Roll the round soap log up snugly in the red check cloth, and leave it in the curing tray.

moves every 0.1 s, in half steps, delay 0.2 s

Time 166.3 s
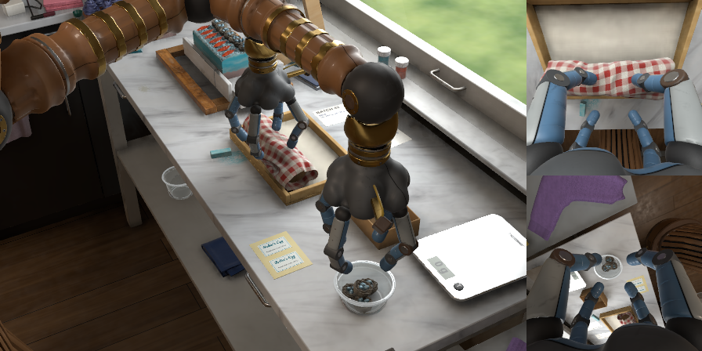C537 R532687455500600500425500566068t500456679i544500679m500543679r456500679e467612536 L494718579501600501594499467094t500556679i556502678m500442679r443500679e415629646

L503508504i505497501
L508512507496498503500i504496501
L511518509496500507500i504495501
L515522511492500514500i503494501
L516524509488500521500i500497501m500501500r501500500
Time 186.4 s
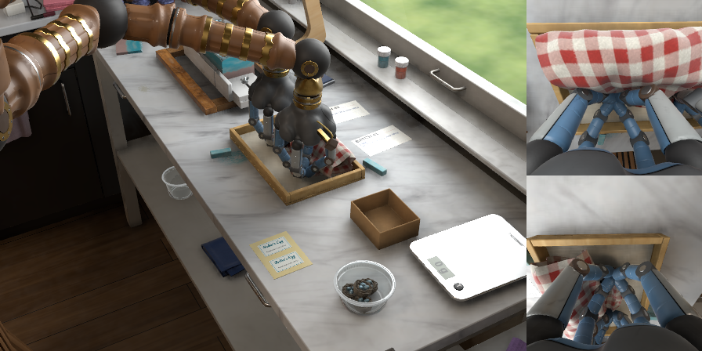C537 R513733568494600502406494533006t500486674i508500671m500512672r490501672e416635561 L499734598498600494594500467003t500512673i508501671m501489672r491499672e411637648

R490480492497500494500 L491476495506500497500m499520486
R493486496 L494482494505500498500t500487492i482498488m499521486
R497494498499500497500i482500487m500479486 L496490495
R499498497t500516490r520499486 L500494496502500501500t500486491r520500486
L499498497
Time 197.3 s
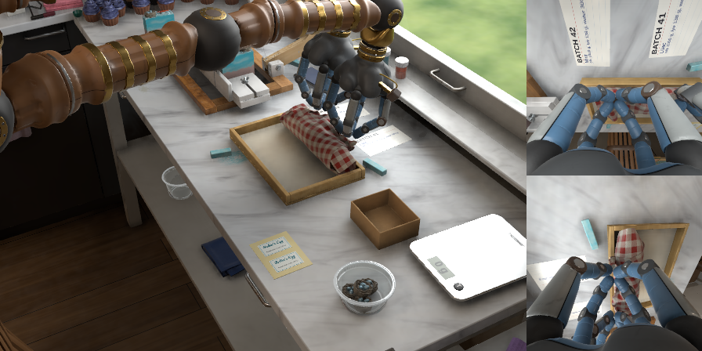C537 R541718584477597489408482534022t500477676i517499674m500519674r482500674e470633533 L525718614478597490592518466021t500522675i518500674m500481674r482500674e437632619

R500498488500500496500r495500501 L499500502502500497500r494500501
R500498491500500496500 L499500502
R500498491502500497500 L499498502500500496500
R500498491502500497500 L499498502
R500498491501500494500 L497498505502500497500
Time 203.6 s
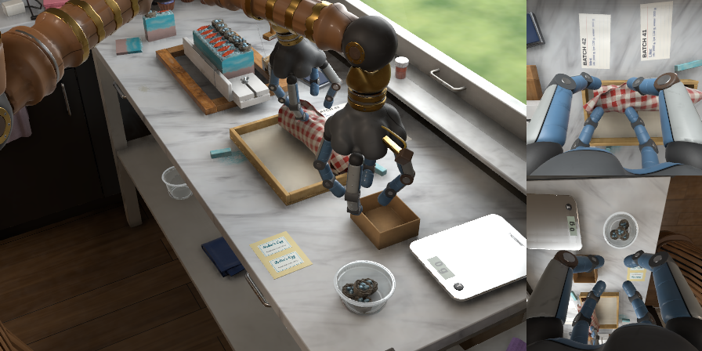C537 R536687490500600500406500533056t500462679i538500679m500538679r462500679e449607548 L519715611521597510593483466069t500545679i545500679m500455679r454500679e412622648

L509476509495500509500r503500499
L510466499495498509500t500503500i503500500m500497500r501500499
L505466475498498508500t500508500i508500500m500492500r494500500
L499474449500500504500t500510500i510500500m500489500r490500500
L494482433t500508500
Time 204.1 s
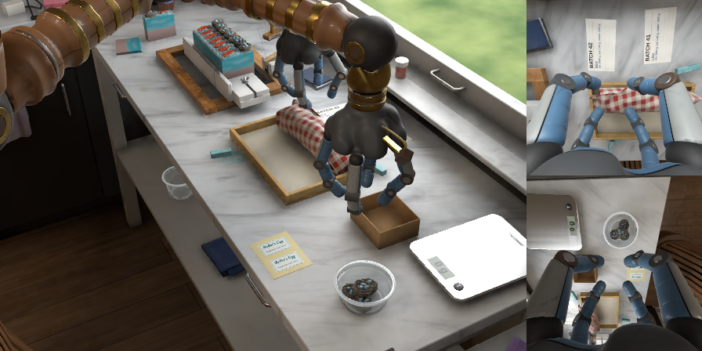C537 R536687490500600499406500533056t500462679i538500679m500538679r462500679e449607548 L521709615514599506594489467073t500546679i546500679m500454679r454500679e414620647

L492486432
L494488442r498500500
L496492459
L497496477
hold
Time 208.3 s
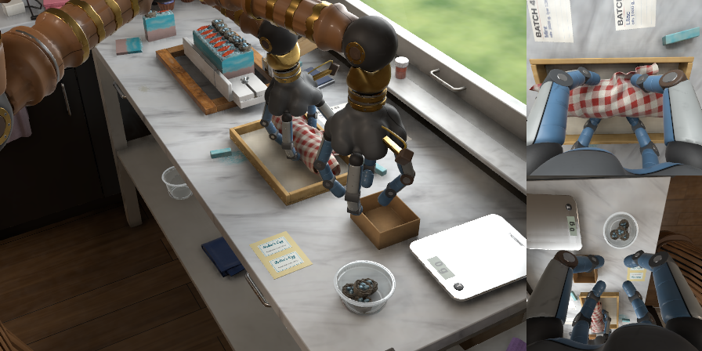C537 R536687489500600500406500533056t500462679i538500679m500538679r462500679e449607548 L514727589518598508593486466084t500553679i552505678m496450678r447495678e420627641

Lm504508498
Lr510505498
L497500498
Lt500492498i491495498m503507499
hold
Lr509505498
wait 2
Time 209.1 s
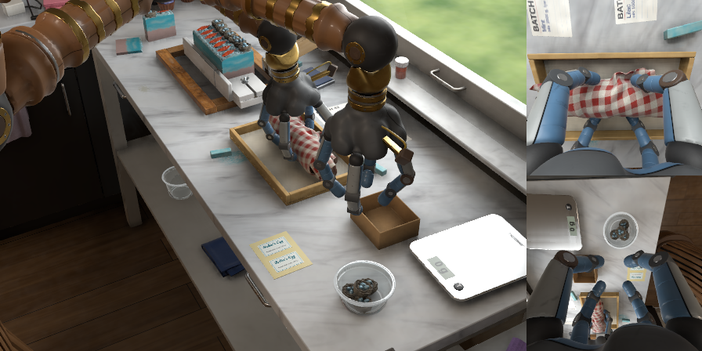C537 R536687489500600500406500533056t500462679i538500679m500538679r462500679e449607548 L513727589516598507593487466084t500553679i552505678m497450678r448495678e420627642

hold
Li492495498
Lt500493498
Lm503506499
hold
Lm503507498
Li491495498
hold
Lt500492498m503508498r510505498
Li490495498
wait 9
Li491495499
hold
hold
Lm504507499r509505498
Lt500493499
Li492494498m504506499
Lr508505498
Lt500494499i493495499
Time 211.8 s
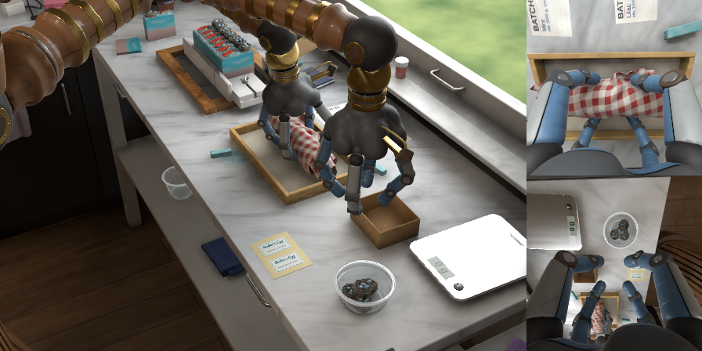C537 R536687489500600500406500533056t500462679i538500679m500538679r462500679e449607548 L513727589516598507593487466084t500553679i552505678m497449678r447495678e420627642

Li494495499m503504499r506505499
Lt500495499
Li495495499r505505499
Lt500497499i497495499m504502500r504505499
L499500497t500501500i501495500m504497501r499505500
L499500497502500501500t500505500i505495500m503493501r495505500
L501498498t500505500i506495500m503493500r495505500
L503498499t500505500i505496500m502494500r495504500
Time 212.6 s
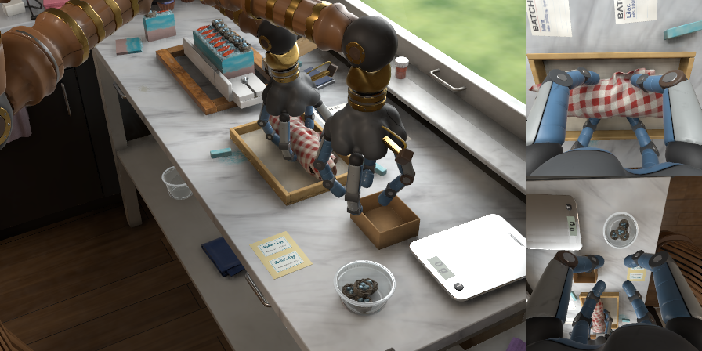C537 R536687489500600500406500533056t500462679i538500679m500538679r462500679e449607548 L513727589516599507593487466087t500554679i554504679m498447679r446496679e420628642

L503496499t500502500i503497500m501497500
L504494500i501499500m500499500
L508490502
L510488503499498502500i499501500
L511486504498500503500
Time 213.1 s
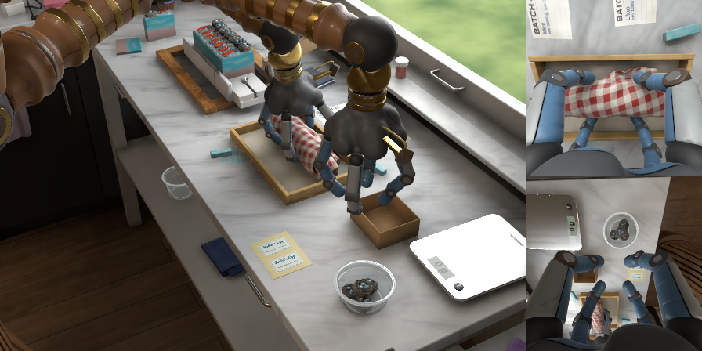C537 R536687489500600500406500533056t500462679i538500679m500538679r462500679e449607548 L514726589515599507593488466099t500559679i559499679m500441679r440500679e420627641

L515484506498500503500r501499500
L517484507
L517486507501500503500r502499500
L518488505r501500500
L517488507499500502500
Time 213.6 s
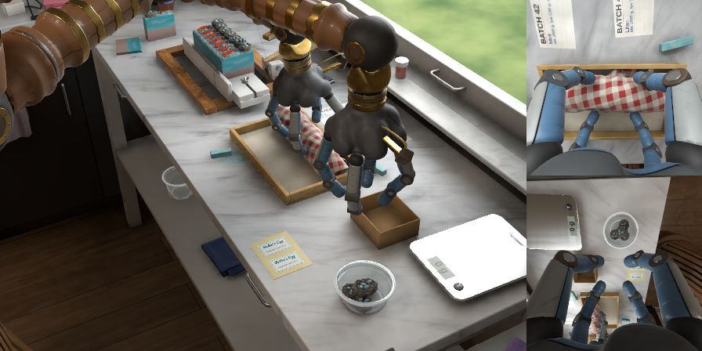C537 R536687489500600500406500533056t500462679i538500679m500538679r462500679e449607548 L518723591513599506594490467099t500559679i559500679m500441679r440500679e422626639

L517488507499500502500
L515490506499500502500
L513492505
L511492504500500500500
L509494505499500502500
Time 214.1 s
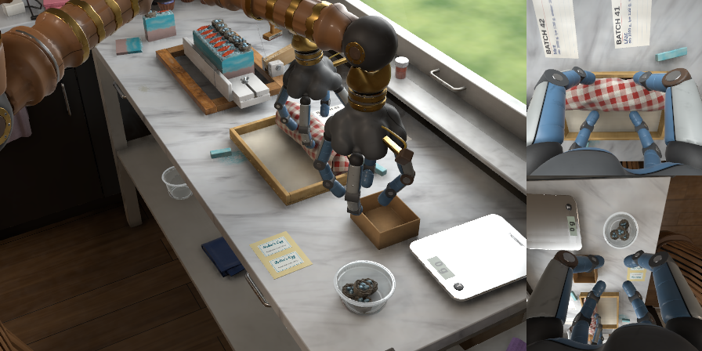C537 R536687489500600500406500533056t500462679i538500679m500538679r462500679e449607548 L523720593510599505594492467099t500559679i559500679m500441679r441500679e425626636

L507496504
L505496503r501501500
L503494499r502501500
L497492498r503501500
L491484495
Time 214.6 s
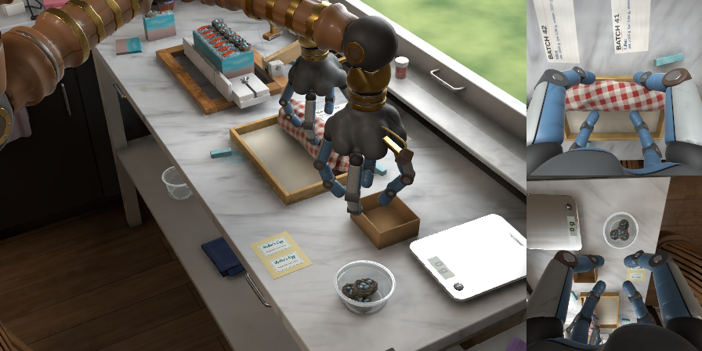C537 R536687489500600500406500533056t500462679i538500679m500538679r462500679e449607548 L526719594509600504594493467099t500559679i559500679m500441679r440500679e426626634

L490474494
L491458495499500502500r500499500
L497444498r499500500
L490438494500500504500
L478442490499500506500
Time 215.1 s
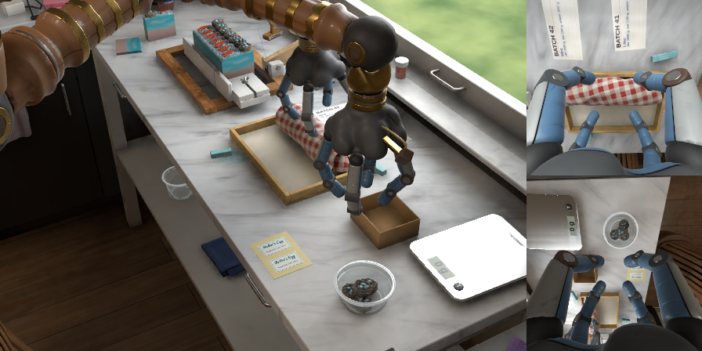C537 R536687489500600500406500533056t500462679i538500679m500538679r462500679e449607548 L524713594509600504594493467099t500559679i559500679m500441679r442500679e425622636

L472450484497500505500
L470460483497500505500
L478476490
L491490495
hold
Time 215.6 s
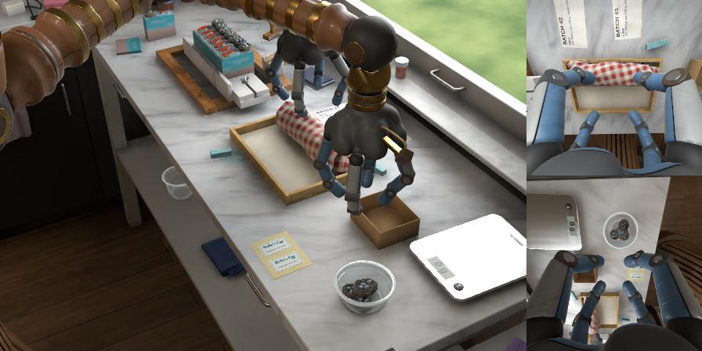C537 R536687489500600500406500533056t500462679i538500679m500538679r462500679e449607548 L519699591505600503594496467099t500559679i559500679m500441679r441500679e423614638

hold
L488492500
L474482502
L458470506499500502500
L444462510498500503500
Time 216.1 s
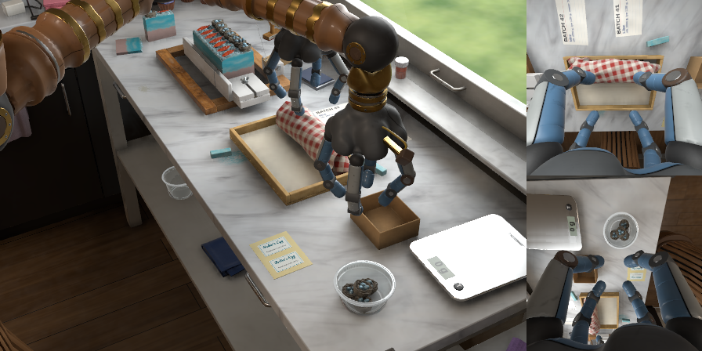C537 R536687489500600500406500533056t500462679i538500679m500538679r462500679e449607548 L516697591504600502594497467099t500559679i559500679m500441679r441500679e422613639

L438456513498500503500
L434454511497498505500
L437456511
L441460511499500506500
L455468507e474494518
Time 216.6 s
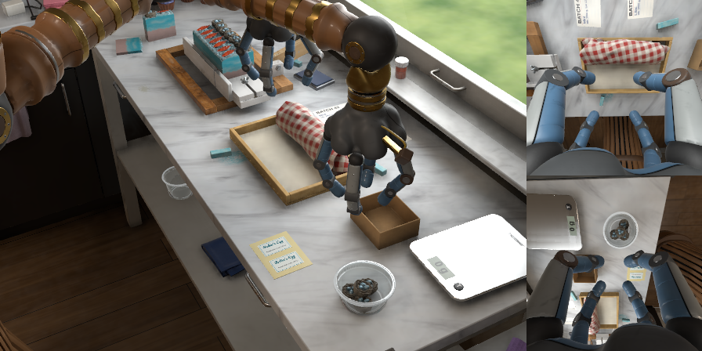C537 R535687490500600500406500533056t500462679i538500679m500538679r462500679e449607548 L500686594502600501595498468099t500559679i559500679m500441679r441500679e412606648

L471480502
L487492499
L497496498499500502500
hold
hold
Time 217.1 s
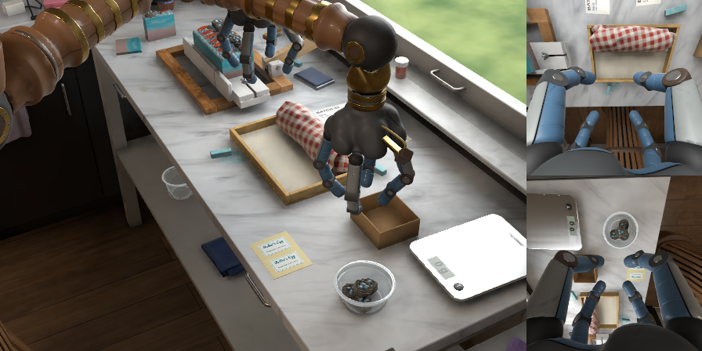C537 R536687490500600500406500533056t500462679i538500679m500538679r462500679e449607548 L492680596500600500595500467099t500559679i559500679m500441679r441500679e404602653

hold
hold
hold
hold
hold
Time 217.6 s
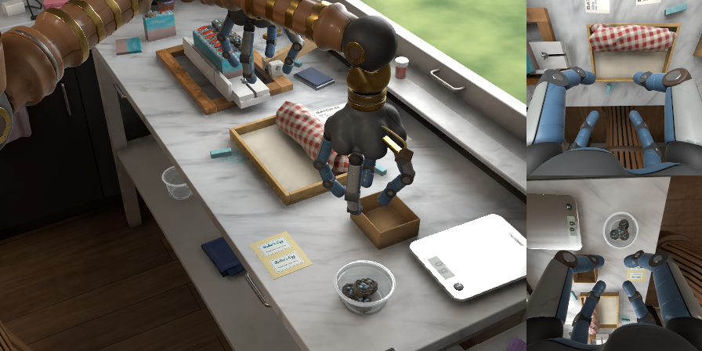C537 R536687490500600500406500533056t500462679i538500679m500538679r462500679e449607548 L492680596500600500595500467099t500559679i559500679m500441679r441500679e404603653

hold
hold
hold
hold
hold
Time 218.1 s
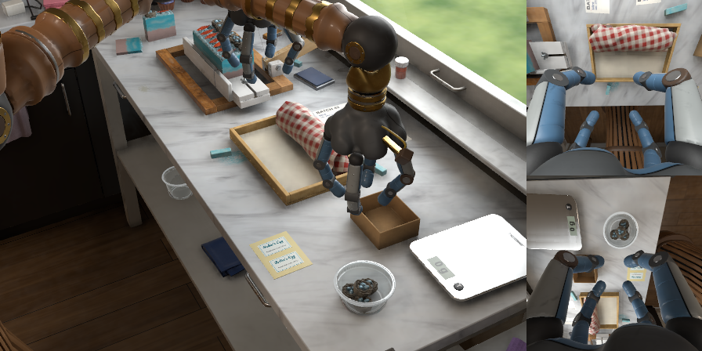C537 R536687490500600500406500533056t500462679i538500679m500538679r462500679e449607548 L492680596500600500595500467099t500559679i559500679m500441679r441500679e404603653

done
